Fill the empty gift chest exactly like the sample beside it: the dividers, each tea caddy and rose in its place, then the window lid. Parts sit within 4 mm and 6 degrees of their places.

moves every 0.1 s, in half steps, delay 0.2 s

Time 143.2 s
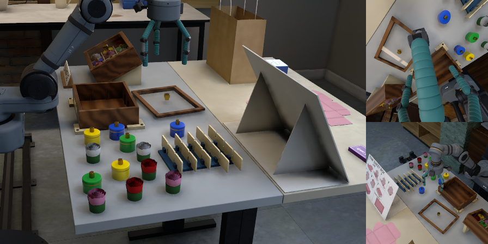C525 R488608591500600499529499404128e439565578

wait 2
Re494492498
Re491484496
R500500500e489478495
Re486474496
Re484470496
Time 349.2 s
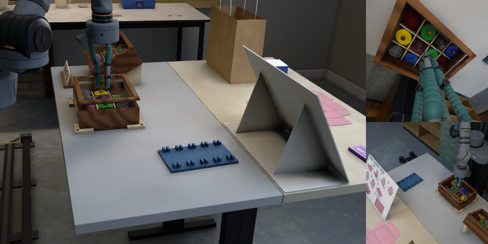C525 R442630592504600498599497511021e425516553

R497506501
R497502503
R492500503
R490500504
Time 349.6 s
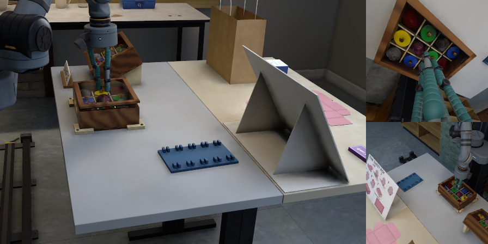C525 R442632593505600497599496511021e425517555

R492502503501500503500
R497506503502500505500
R500508500502500505500
R502508501502500505500
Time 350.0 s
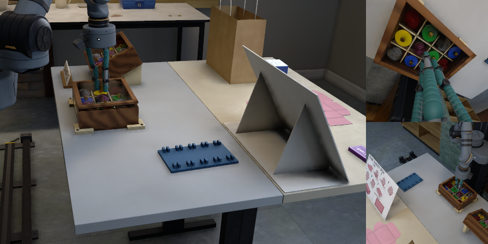C525 R441633593503600498599497511021e425517555

R502504501
R504502500
hold
hold
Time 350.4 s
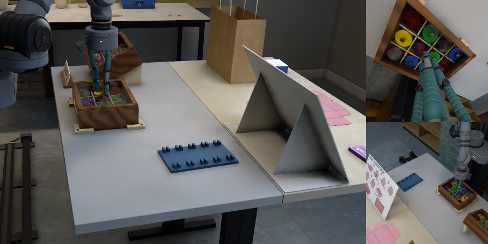C525 R441634593500600499599500511021e426518555

R503502499
hold
hold
R503504499500500500513
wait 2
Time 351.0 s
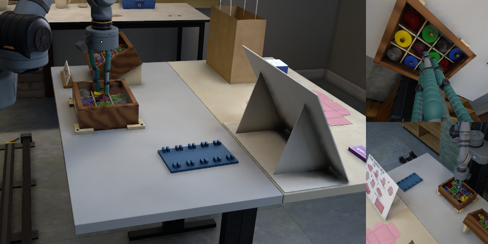C525 R441634593501600499599500511021e427518555

hold
R498496499500500500540
R498486499500500500540
R500472500500500500540
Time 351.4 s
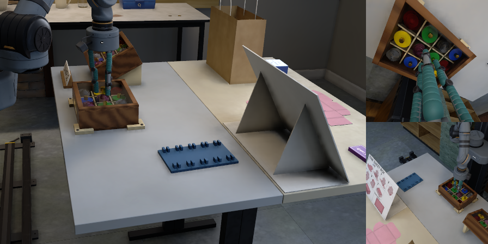C525 R442634593500600499599500511038e427518555

R500450500500500500540
R499434502500500500540
R499422502500500500540
R500418500500500500540
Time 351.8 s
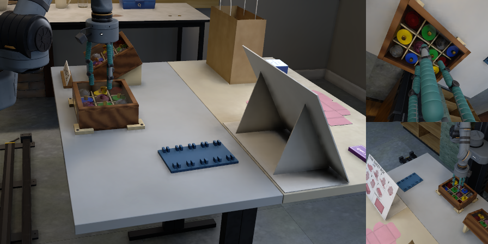C525 R442624593501600500599499511071e425513551

R500420500498500499540
R498428499497500501539
R499446502
R502466501
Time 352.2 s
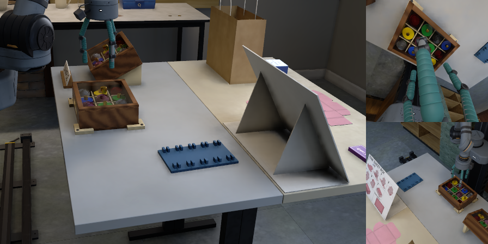C525 R441606593501600499599499511107e422507544

R500484500
hold
hold
R500500500
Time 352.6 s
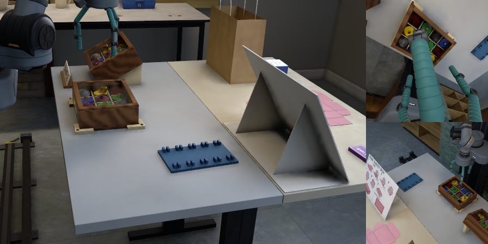C525 R442602593500600499599500511128e422506543

hold
hold
hold
hold
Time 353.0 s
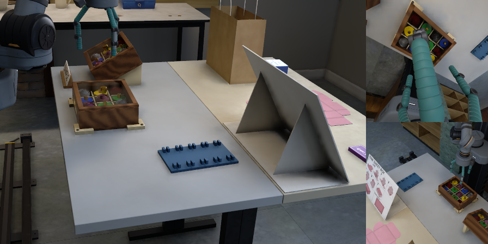C525 R442602593500600499599500511128e422506543

hold
hold
hold
hold
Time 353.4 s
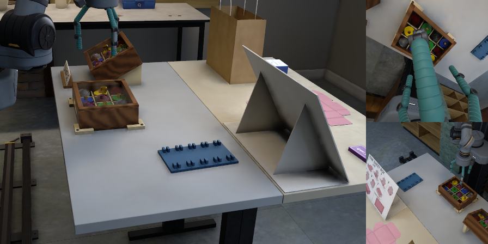C525 R442602593500600499599500511128e422506543

done
